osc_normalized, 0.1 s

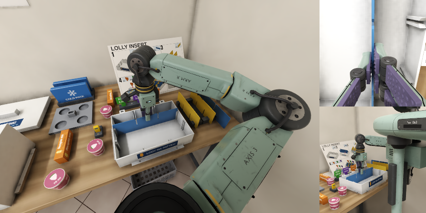R 590 46 76, 0 1 -100, 94 33 1, 2. Base. Head -1 44. Camera 238 -1 476, 72 -1 -70, -2 -100 0

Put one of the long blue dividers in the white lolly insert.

[0.000, -0.001, -0.004, -0.006, 0.010, -0.001, 0.67, 0.000, 0.000, 0.000, 0.000, 0.000]
